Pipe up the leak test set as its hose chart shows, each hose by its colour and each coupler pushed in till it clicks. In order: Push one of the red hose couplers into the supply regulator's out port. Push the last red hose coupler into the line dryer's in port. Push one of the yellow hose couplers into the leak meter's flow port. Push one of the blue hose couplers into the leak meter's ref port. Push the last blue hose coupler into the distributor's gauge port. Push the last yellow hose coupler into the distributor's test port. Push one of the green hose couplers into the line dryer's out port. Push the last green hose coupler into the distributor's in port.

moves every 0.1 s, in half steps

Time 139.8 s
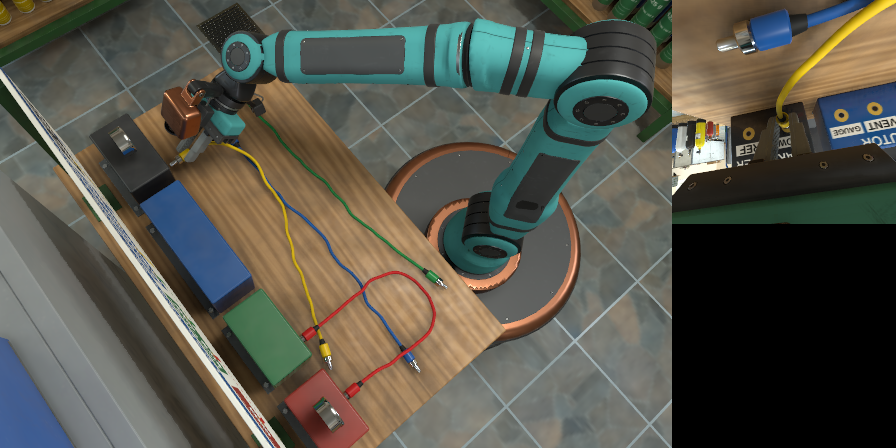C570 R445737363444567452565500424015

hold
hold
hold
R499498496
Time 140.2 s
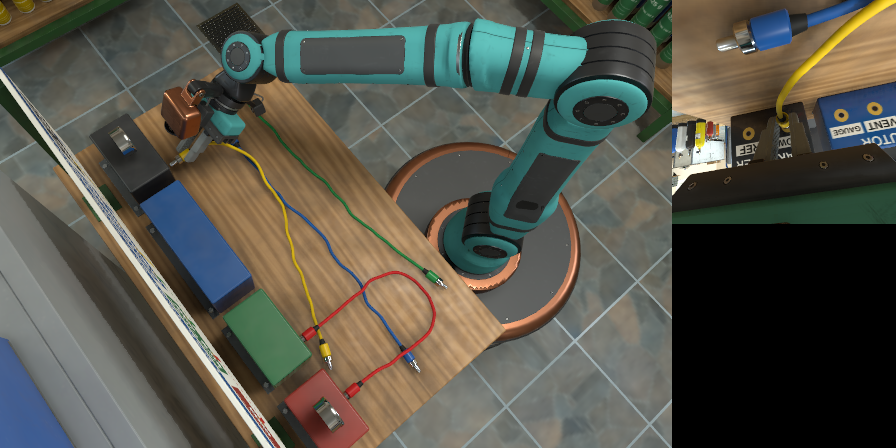C570 R445737363444567452565500424015

R497498492
R492498489
R490496489
R490496489
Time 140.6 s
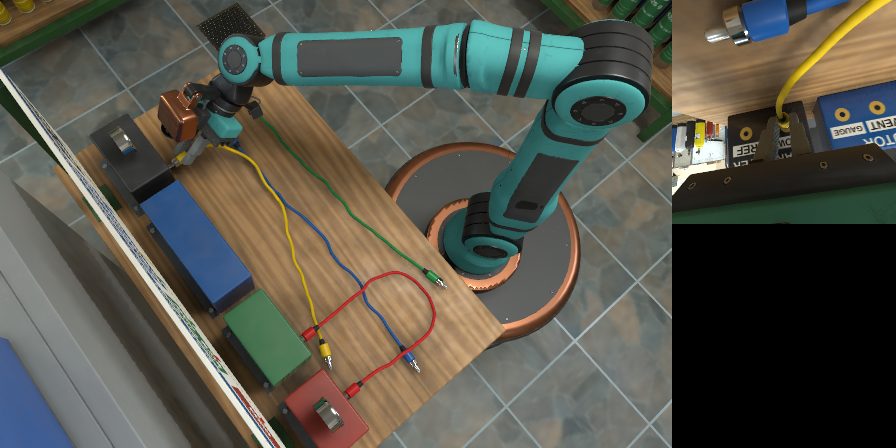C570 R444737361444567452565500424015

R488496489
R488496487
R486498486
R486498484
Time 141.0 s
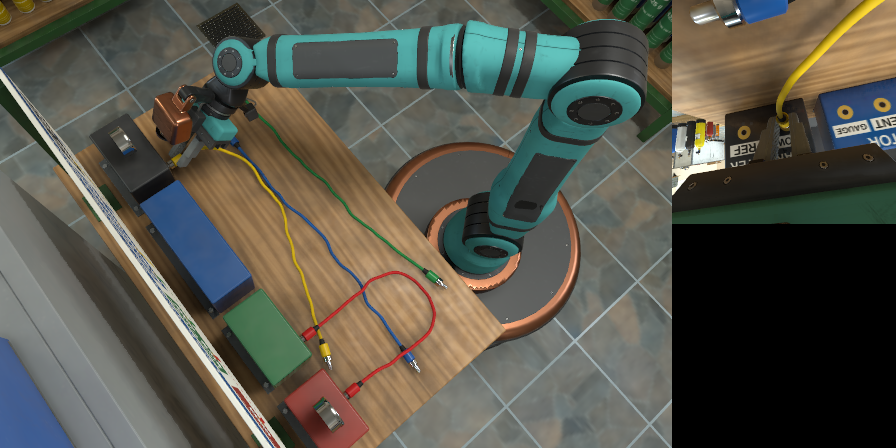C570 R442737360444568452565500424015

R486498484
R486498486
hold
hold
R500498498
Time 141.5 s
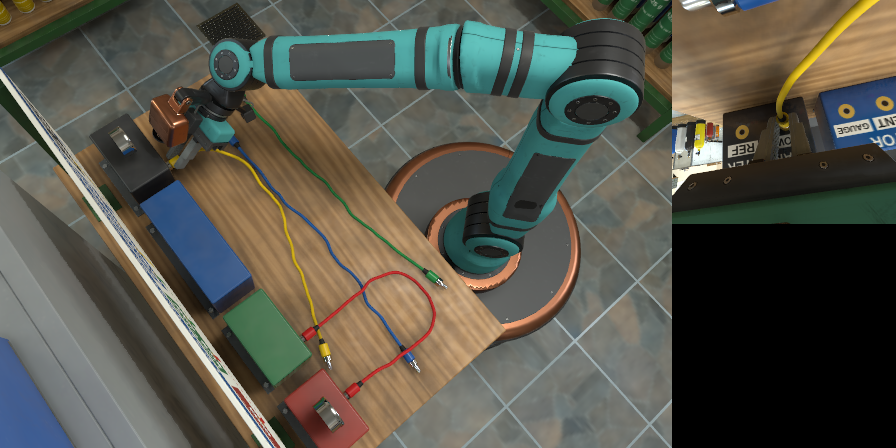C570 R441737359445568452565500424015

R506498501
R506498503
hold
hold
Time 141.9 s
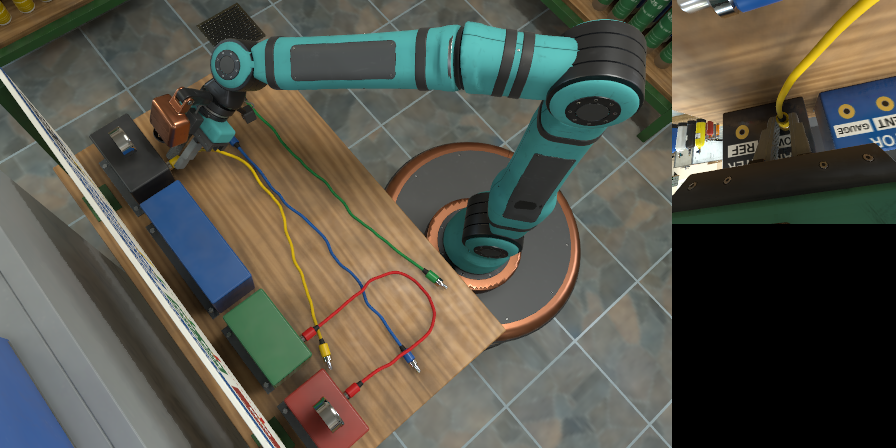C570 R441737359444567452565500424015

R504498499500500500523
R504498497
hold
hold
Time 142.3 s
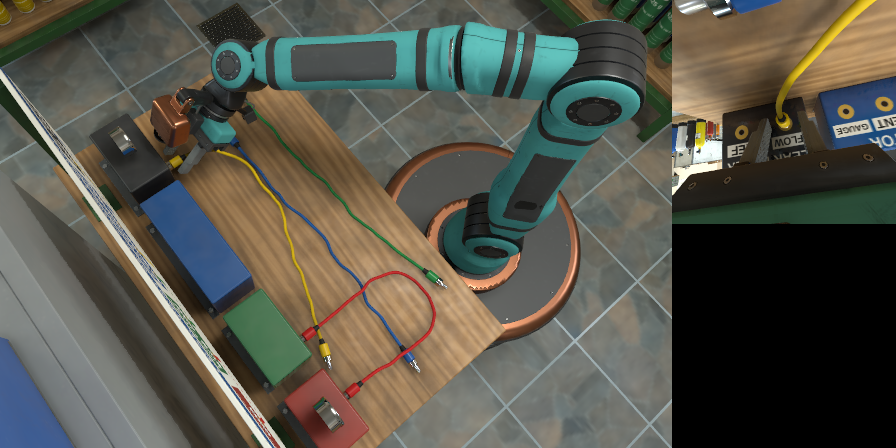C570 R441737359444567452565500424038

hold
R502496500
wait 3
R507492505
R514484510
R523476517500504500500
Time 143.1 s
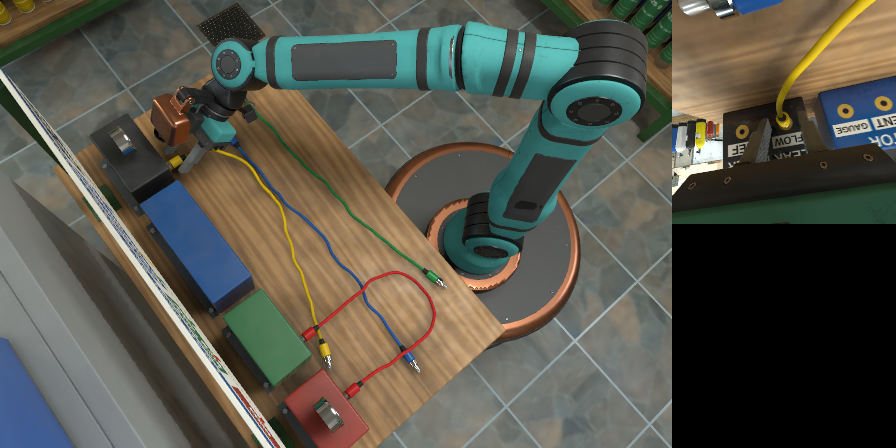C570 R441736360444567452565500424038

R529470522500510500500
R532470524500520500500
R532474524500530500500
R529482520500538500500
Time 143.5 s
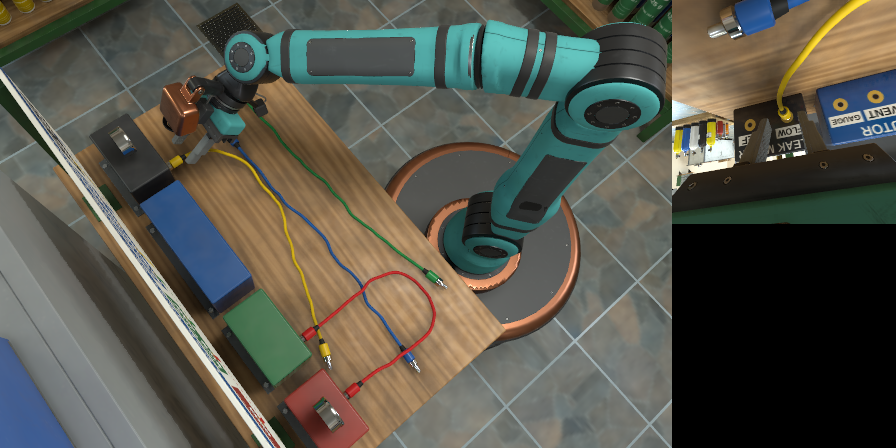C570 R446732363440568457558500419038

R525488517500546500500
R522496513500550498500
R520498513500552498500
R520498513500552500500
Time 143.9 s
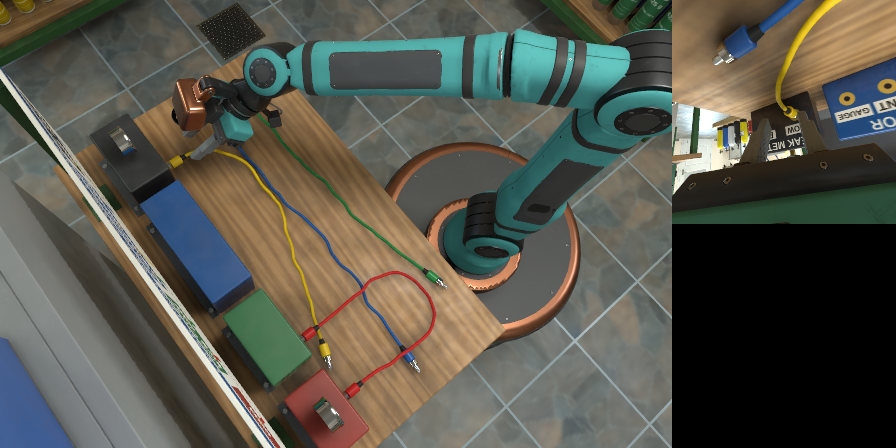C570 R449732365433568471539499408038

R520498513500552500500
R520498513500552500500
R522498513500550500497
R520498513500548500497
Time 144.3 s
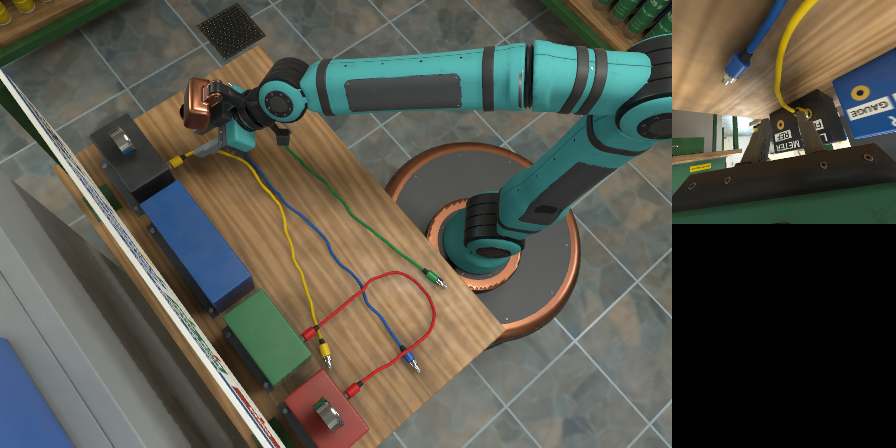C570 R452732368428569493508499400035

R520498511500548500500
R520498511500548500500
R520496511500550500500
R520496513500550500500
